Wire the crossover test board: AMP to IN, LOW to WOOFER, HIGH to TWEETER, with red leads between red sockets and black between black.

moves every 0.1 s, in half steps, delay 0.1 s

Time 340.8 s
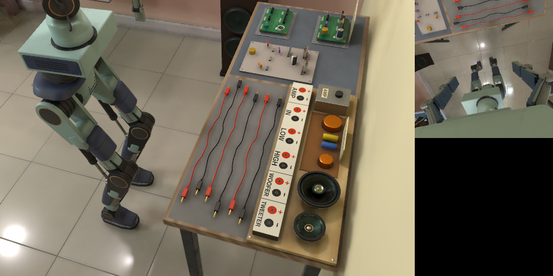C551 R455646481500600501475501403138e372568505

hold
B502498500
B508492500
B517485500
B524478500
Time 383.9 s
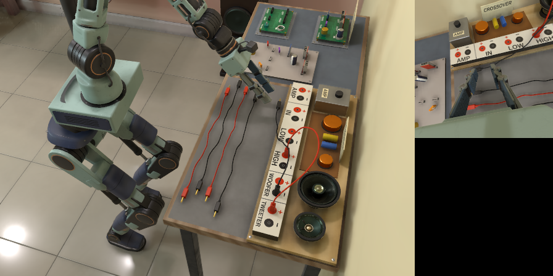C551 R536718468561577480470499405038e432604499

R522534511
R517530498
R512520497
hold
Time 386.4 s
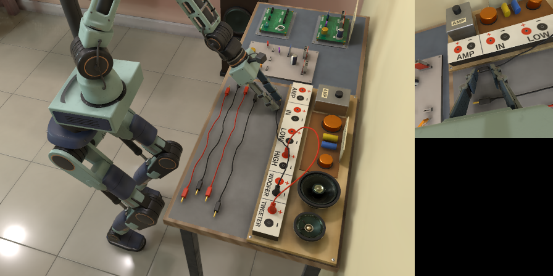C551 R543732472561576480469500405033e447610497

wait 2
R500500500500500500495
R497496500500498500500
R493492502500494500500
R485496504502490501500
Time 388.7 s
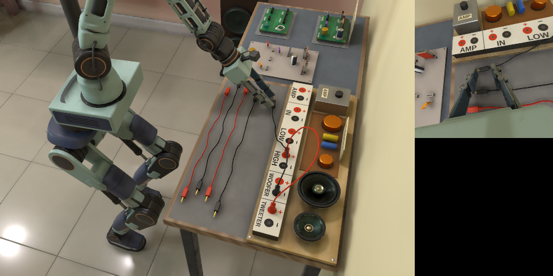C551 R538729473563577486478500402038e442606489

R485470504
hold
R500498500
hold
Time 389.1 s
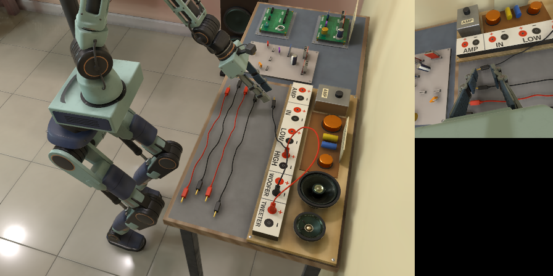C551 R535724474563577486478500402038e435604491

hold
R502498497505506504483
R505494494511512508500
R506494495519514512500
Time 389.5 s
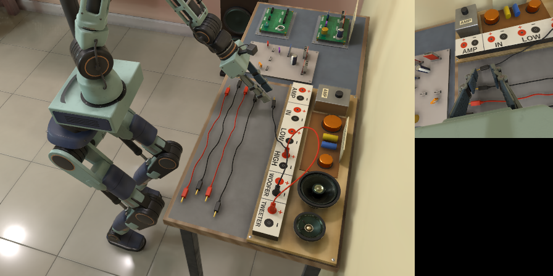C551 R536724474561578486475502403035e435604492

R508494493524518515500
R507494490524522515500
R506494495524522515500
R506494492525522516500
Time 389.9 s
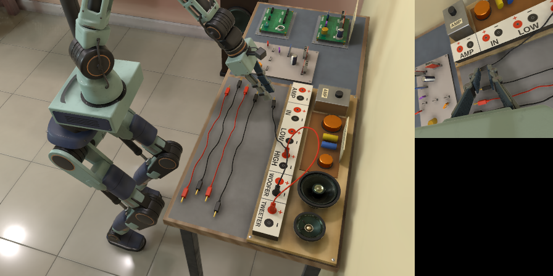C551 R537722472550586492461515409021e437605496

R509494492525520516500
R508494493525520516500
R506494492525520516500
R506496492526522515500
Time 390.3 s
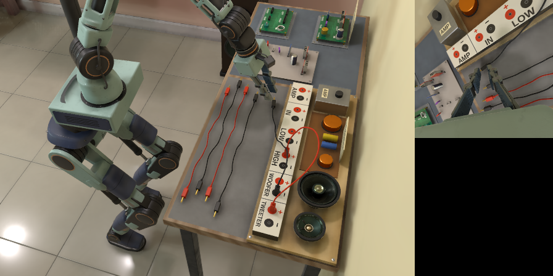C551 R539720471538592503445525420021e443608496

R506498492525522514500
R506496492524520515500
R504496491525520516500
R506498492525520516500
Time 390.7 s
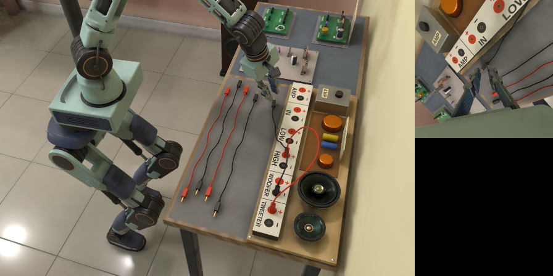C551 R540719469528595515430531436021e450612494

R506498492525520516500
R506498492525520514500
R506500492525522514500
R505500494525520516500
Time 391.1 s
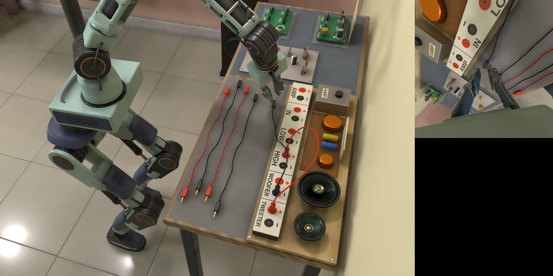C551 R541719467521593529417533454021e459616489

R506502495525520516500
R505506496526522515500
R502508497525522514500
R501510498524520515500
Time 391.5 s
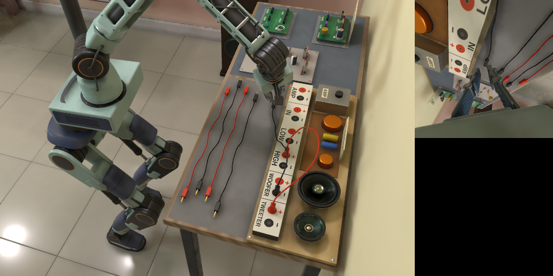C551 R542720466515588544407528475021e466622483

R501510498525520516500
R501510498526520515500e526530472
R498510499525520514500
R497510500525522516500
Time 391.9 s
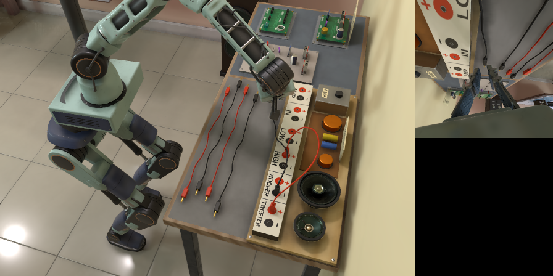C551 R543722466513580558402520494021e472628477

R498510499525522516500
R498512499525520516500
R499510502525520514500
R499508502519516512500
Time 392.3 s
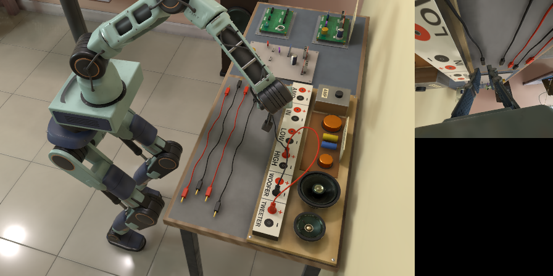C551 R542724466513570570401507512021e476634470

R499508502514512508500
hold
R500502500502502501500
hold
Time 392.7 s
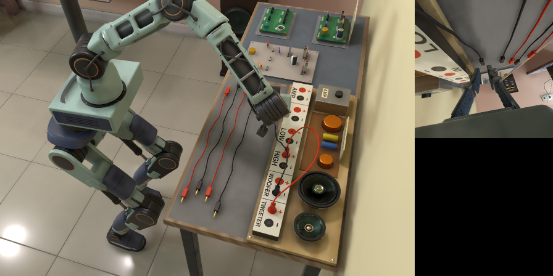C551 R542725466515564575402500520021e477637467

hold
R500510503500498500500
R502520507500496500500
R504524508
R503524510
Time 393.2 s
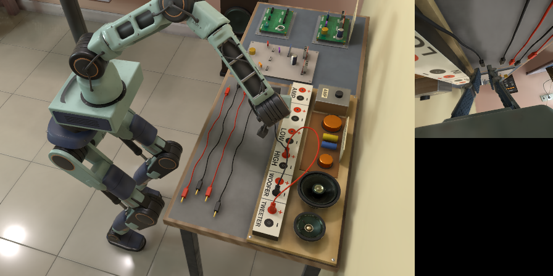C551 R543727467514564575402500519021e478638466

R502522511
R501520508
hold
R500506500
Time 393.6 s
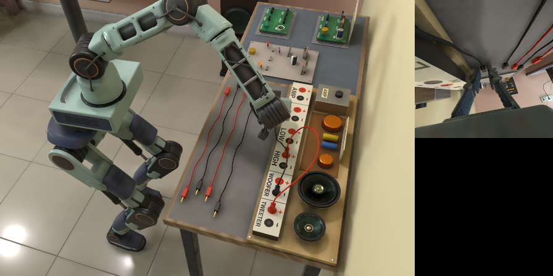C551 R543732469514564575402500518021e480640467

hold
hold
R500506500500500500479
hold
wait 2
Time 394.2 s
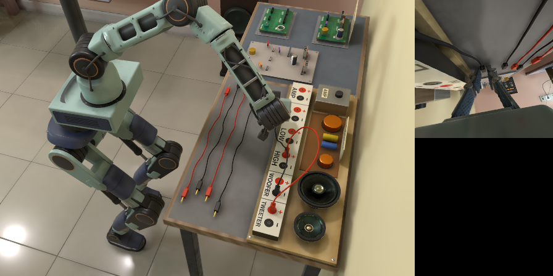C551 R543732469514564576402500518014e480641466

hold
hold
R503500500
R503490500
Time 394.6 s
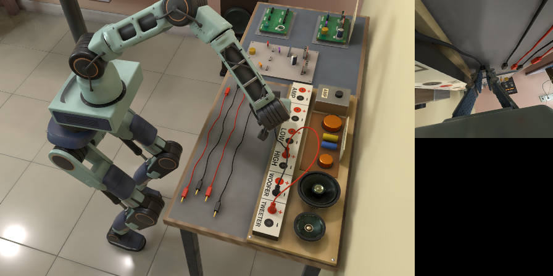C551 R543732469514564576402500518011e480641466

R503474500494498498500e494484515
R500458500489494494500e488474523
R500446497484488491500
R501434488477482488500
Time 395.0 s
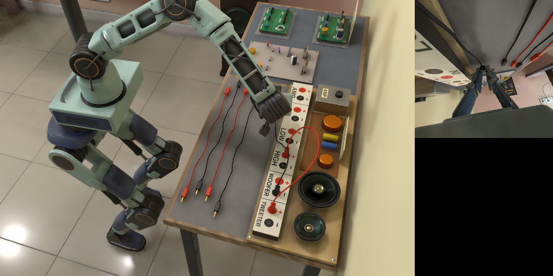C551 R543727469514567573401503516011e478637469

R503424480474480485500
R502418474474478485500
R500418470474478485500
R500422470474480485500
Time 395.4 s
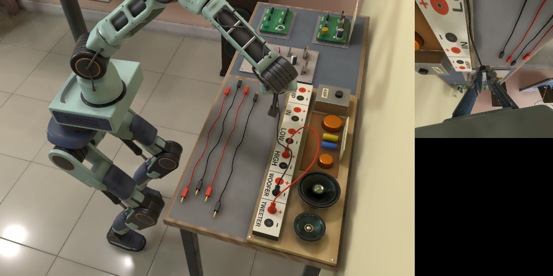C551 R543711465512578562401515500011e471628474

R500422467472480484500e471470518
R498422466474480485500
R498424463474478485500
R497428460474478485500
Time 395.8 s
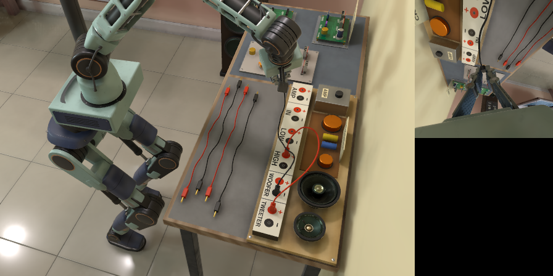C551 R543693458513588546405525481011e464621477

R495430456472480484500
R492434451472480484500
R488446443474480485500
R485460436474478485500
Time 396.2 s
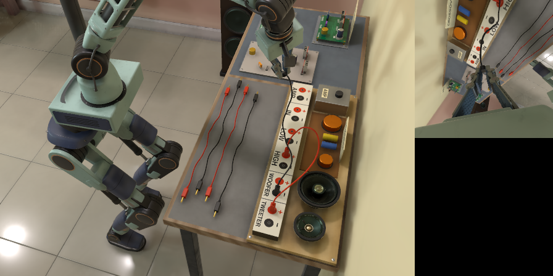C551 R542678448518594530413529461011e458615478

R483484432472478484500
R486510432472480484500
R494538445474480485500e476484515
R504562461472480484500e480488520
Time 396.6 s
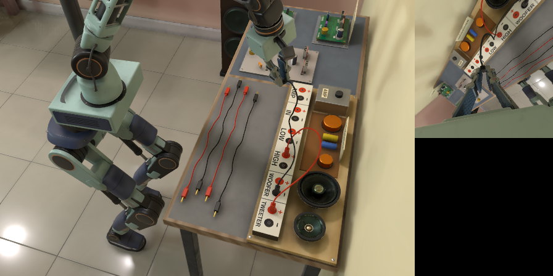C551 R539674434526595514425530441011e451611477

R512574477470480483500
R516578489471480486500
R520580497472480484500
R523580500472480484500
